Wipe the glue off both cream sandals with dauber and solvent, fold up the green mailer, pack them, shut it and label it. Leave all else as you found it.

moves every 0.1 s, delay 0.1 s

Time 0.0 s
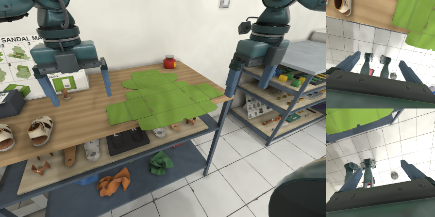C536 R558552343501600500593499538110e611503291 L452551333500600500593500537110e408507273 E478537

hold
R500498500 L500498500
R500491500e500491500 L500491500e500491500
R500483500e500482500 L500483500e500482500
R500476500e500477500 L500476500e500477500
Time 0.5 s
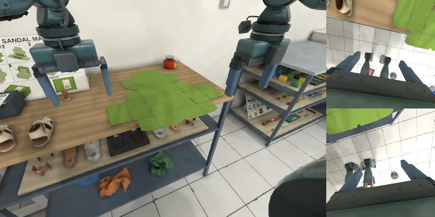C536 R558552343501600500593499538110e611503291 L452551333500600500593500537110e408507273 E478537

R500473500e499476499 L500473500e501477500
R500475500e499477499 L500475500e501478500
R500478500e500479500 L500478500e500479500
R500480500e500479500 L500480500e500479500
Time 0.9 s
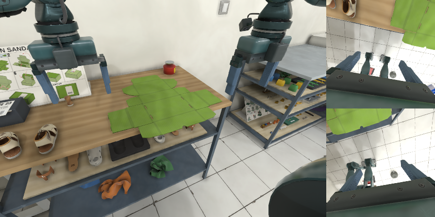C536 R558550343501600500593499538110e611502290 L452550333500600500593500537110e408507273 E478537

R500480500e500480500 L500480500e500479500
R500482500e501481500 L500483500e499481500
R500488500e502484501 L500488500e498484500
L500496500
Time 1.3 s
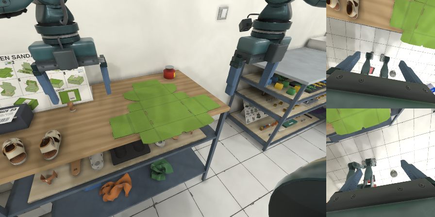C536 R558552343501600500593499538110e611503291 L452551333500600500593500537110e408507273 E478537

hold
hold
hold
hold
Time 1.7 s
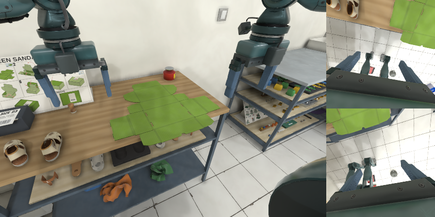C536 R558552343501600500593499538110e611503291 L452552333500600500593500537110e407507273 E478537

B500499501
B502497507
B506493517
B509488528
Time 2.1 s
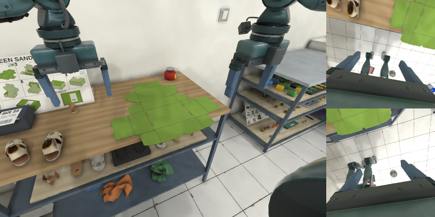C536 R558552343501600500593499538110e611503289 L452551333500600500593500537110e408507274 E478537

B512483538
B515480547
B519477555
B521474562
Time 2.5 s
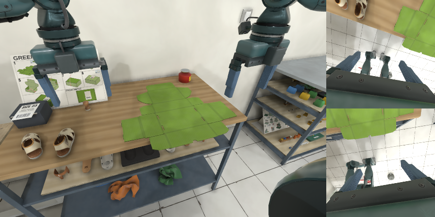C536 R558552343501600500593499538110e611503291 L452551333500600500593500537110e407507274 E478537

B523471568
B525469573
B526468577
B527467580
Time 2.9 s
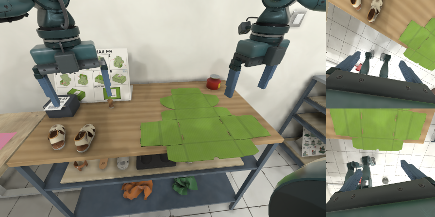C536 R558552343501600499593499538110e612503285 L452552333500600500593500537110e408507274 E478537

B528466581
B528466581
B527467579
B526469577
